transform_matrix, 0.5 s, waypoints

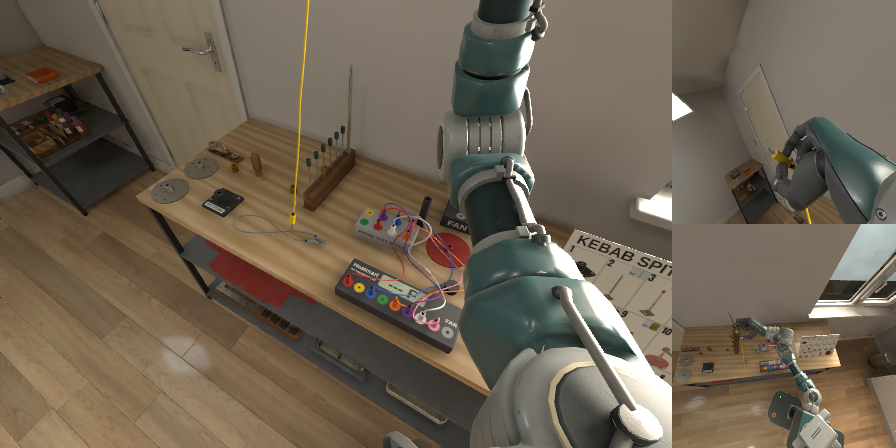R 553 -265 810, 72 63 -31, 69 -59 42, 2, tips 19 34 106, 19 56 107, 7 46 63, -10 43 56, -22 42 51. Base. Camera 119 -45 741, 57 -33 -76, -51 -86 0
matrix: -0.080 0.694 0.715 0.553 0.514 -0.586 0.626 -0.265 0.854 0.418 -0.310 0.810; gripper: 0.002; thumb: 0.019 0.034 0.106; index: 0.019 0.056 0.107; middle: 0.007 0.046 0.063; ring: -0.010 0.043 0.056; little: -0.022 0.042 0.051
base: 0.000 0.000 0.000

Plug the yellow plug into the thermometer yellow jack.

matrix: -0.080 0.694 0.715 0.554 0.514 -0.586 0.626 -0.265 0.854 0.417 -0.310 0.809; gripper: 0.000; thumb: 0.020 0.047 0.101; index: 0.022 0.041 0.095; middle: 0.007 0.046 0.062; ring: -0.010 0.043 0.055; little: -0.021 0.041 0.051
base: 0.105 0.112 -0.174
